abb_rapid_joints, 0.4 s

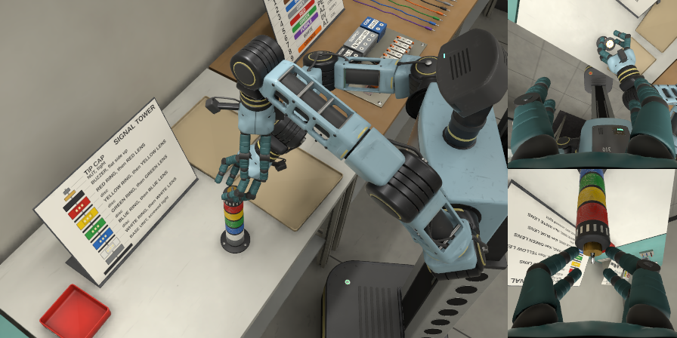R joints 75 20 -69 105 -134 83 142, 541 35 265, 60 28 -75, -42 91 0, 35, tips 19 -26 131, 19 26 131, -19 24 131, -19 -25 131. L joints 151 6 -134 55 -26 106 -57, 469 100 516, 0 0 -100, 0 -100 0, 112, tips 19 66 131, 19 -66 131, -19 -66 131, -19 66 131. Torso joints 709. Base. Camera 421 740 1331, 5 -58 -81, -100 -9 0
T_ROB_R: MoveAbsJ [75.0,20.4,-68.7,105.3,-133.8,83.5,142.1], vmax, fine, tool0;
T_ROB_R: g_MoveTo 35.2;
T_ROB_R: Set_thumb [18.8,-25.6,131.0];
T_ROB_R: Set_index [18.6,25.9,130.8];
T_ROB_R: Set_middle [-18.6,24.3,130.9];
T_ROB_R: Set_ring [-18.6,-24.7,130.7];
T_ROB_L: MoveAbsJ [151.0,6.3,-133.8,55.0,-25.7,106.2,-56.8], vmax, fine, tool0;
T_ROB_L: g_MoveTo 111.7;
T_ROB_L: Set_thumb [18.6,66.1,131.0];
T_ROB_L: Set_index [18.6,-66.1,131.0];
T_ROB_L: Set_middle [-18.6,-66.1,131.0];
T_ROB_L: Set_ring [-18.6,66.1,131.0];
Set_torso [708.9];
Set_base [0.0,0.0,0.0];

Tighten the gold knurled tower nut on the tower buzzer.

T_ROB_R: MoveAbsJ [72.4,27.0,-63.6,100.2,-110.5,68.9,100.6], vmax, fine, tool0;
T_ROB_R: g_MoveTo 34.7;
T_ROB_R: Set_thumb [18.9,-25.5,131.1];
T_ROB_R: Set_index [18.6,25.2,130.8];
T_ROB_R: Set_middle [-18.6,25.0,131.1];
T_ROB_R: Set_ring [-18.6,-25.0,130.9];
Set_base [0.0,-0.1,0.0];
